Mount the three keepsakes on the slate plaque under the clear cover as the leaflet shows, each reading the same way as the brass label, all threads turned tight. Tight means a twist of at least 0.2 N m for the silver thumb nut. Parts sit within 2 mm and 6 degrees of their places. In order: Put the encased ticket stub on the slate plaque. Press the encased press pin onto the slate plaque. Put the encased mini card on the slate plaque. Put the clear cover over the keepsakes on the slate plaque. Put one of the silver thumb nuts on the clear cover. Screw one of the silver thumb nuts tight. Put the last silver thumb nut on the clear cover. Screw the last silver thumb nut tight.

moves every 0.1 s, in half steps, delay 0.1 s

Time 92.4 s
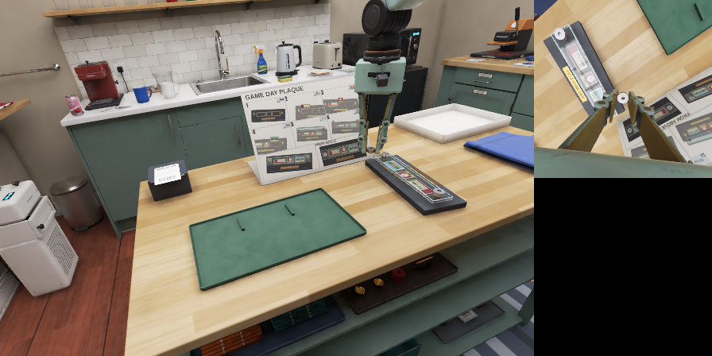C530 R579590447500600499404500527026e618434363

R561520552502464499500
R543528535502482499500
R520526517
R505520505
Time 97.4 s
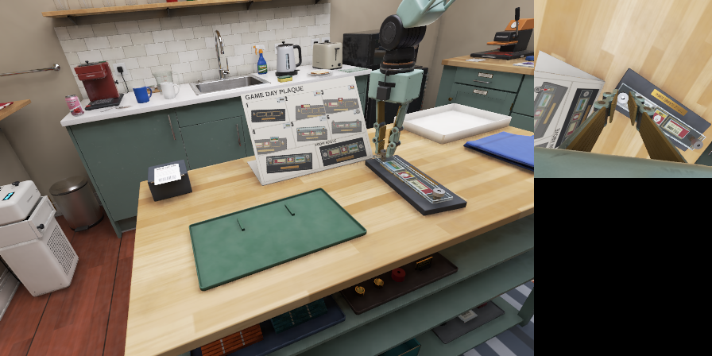C530 R591600457500600501546501411025e623442370

R500502498498580500500
R500502498500580500500
R500502498500580500500
R500502498500580500500
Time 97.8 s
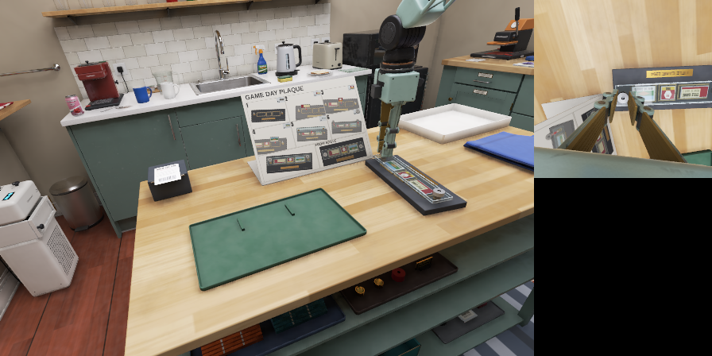C530 R591600457500600500485500401025e623443370

R500502498500580500500
R500502498500580500500
R500502500500582500500
R500502500500576500500
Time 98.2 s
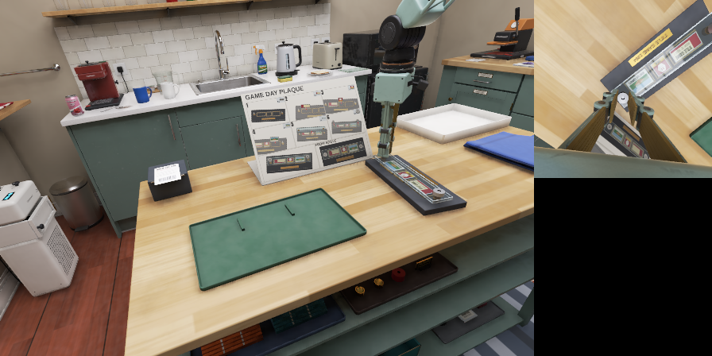C530 R591600457500600500430501429025e622443370

R500502500500546502500
hold
hold
R500502500498496500510
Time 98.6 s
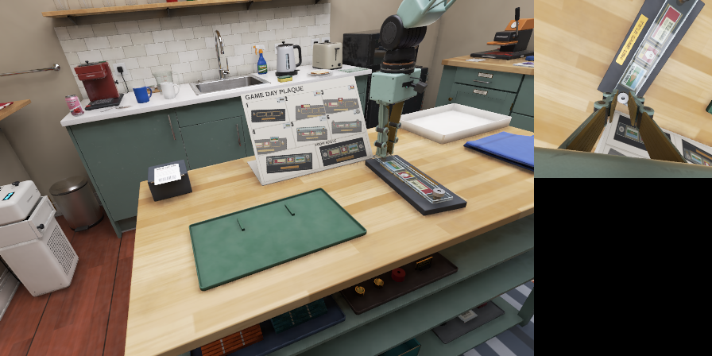C530 R591600457500600500417500444025e623443370

R500502500498486500500
R500502500500460500500
R500500500502432500500
R500498500500420500500
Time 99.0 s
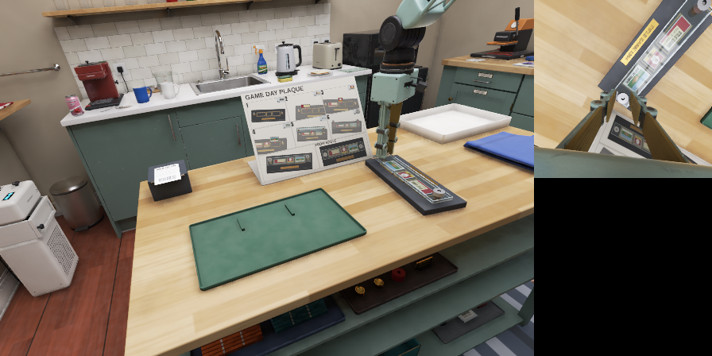C530 R591601457500600500437500422036e623443370

R500500500500420500500
R500502500500420500500
R500500500500420500500
R498498500500420500500
